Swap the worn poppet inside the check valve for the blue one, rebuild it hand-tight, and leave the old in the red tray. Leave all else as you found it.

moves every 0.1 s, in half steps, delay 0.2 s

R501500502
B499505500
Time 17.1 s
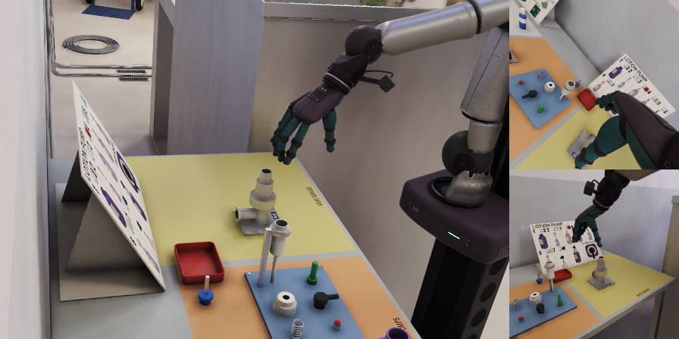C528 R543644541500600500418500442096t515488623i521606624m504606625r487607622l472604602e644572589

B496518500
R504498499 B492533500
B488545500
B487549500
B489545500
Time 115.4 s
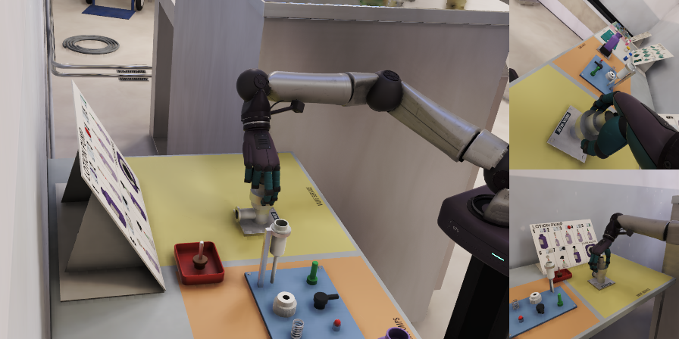C528 R525682563500600500528500404052t515513624i523581625m506580625r490540565l479539558e595638622

R502498499500616500500t502531493i498484498m500486497r500500497l500500498e586448575
R504498499500646500500t502526495i498487499m500489498l500500498
R504500499499656502500t501519497i498490499m500492499r500500497l500500498
R504500499497650503500t501514498i499493499m500494499l500501498e599338484
R504500499497642503500t501511499i499494500m500496500r500500497l500501498
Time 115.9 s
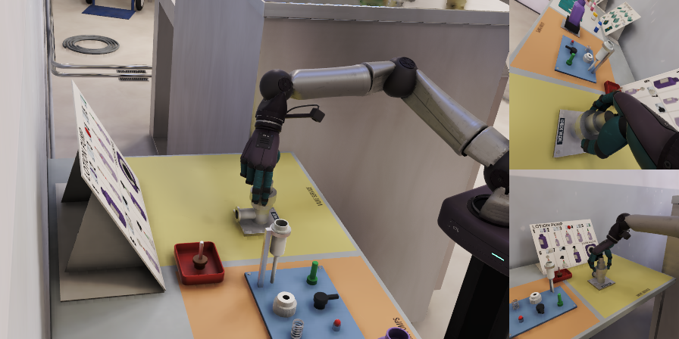C528 R525682563501600502481502402051t515514624i524580625m506580625r490540561l479539555e605631630

R504502499497632503500t501509499i499496500m500497500r500501497l500501498
R504502499499626502500t502511499i499495500m500496500e547328322
R504500499499622502500t503516498i499492499m500493499l500501499
R502498499501622502500t504520497i499490499m500490498r499501499l500501499
R500494500501622504500t504522497i499488499m500489498e508434325
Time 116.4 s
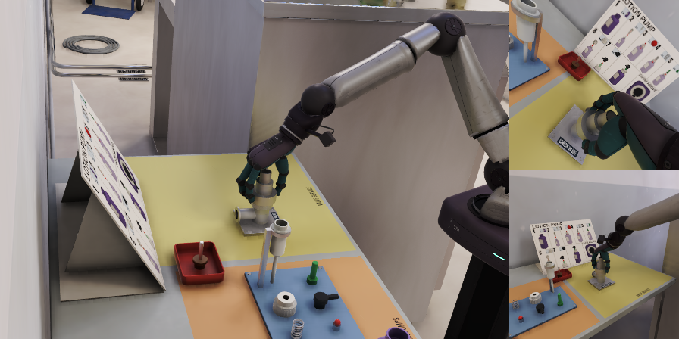C528 R526683562501600501406502467053t513513624i524580625m506581625r491541557l479541552e620597616

R500494500501630504500r499501499
R500494500501642504500t504520498r500502499
R500494500503654503500t503518498i498488499e440524399
R500494500504662501500t502518498i498489499m500490498
R502496499504666501500t502517498i498491499m500492499
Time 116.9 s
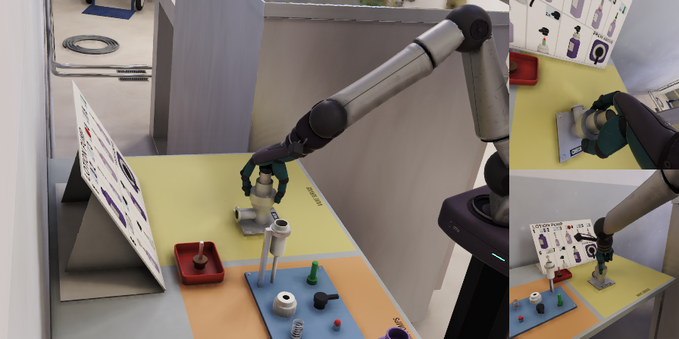C528 R526683563501600498414502550052t515514624i524580626m506581625r490543556l478541551e621584584

R501496498504668499500i499492499m500493499e396584428
R503496497504648499500t501510499i500496499m500497499
R503496497503606497500t500501500i500499500m500500499
R503496497503538497500t501498500i500502500m500502500
R503496497502460499500t501496500i500504500m500504500
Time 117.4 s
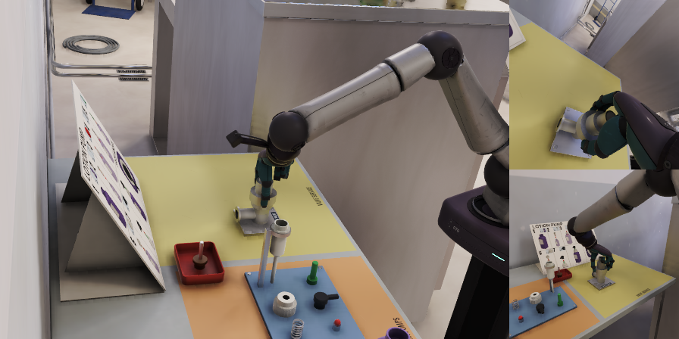C528 R525683563499600499502501600053t514512625i524580625m506580626r490543556l478541551e604595569

R503496497500396500500i500504500e562442534
R503496497500358500500
R503498497500340500500i500502500r500499502l501498502
R505498496502334499500t500501500i500501500r500498506l501498506e590438576
R505498496502338499500t500501500r500499505
